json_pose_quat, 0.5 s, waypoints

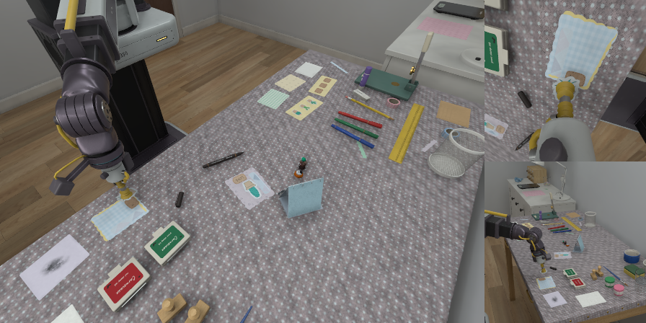R 554 -325 45, 19 -11 -98, -88 -47 -11, 0. Camera 933 -381 490, -42 50 -76, 77 64 0
{"arm": {"position": [0.554, -0.325, 0.045], "rotation": [0.000, 0.849, -0.517, 0.110], "gripper": 0.000}}

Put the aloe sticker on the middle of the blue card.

{"arm": {"position": [0.552, -0.362, 0.006], "rotation": [0.000, 0.803, -0.596, 0.002]}}
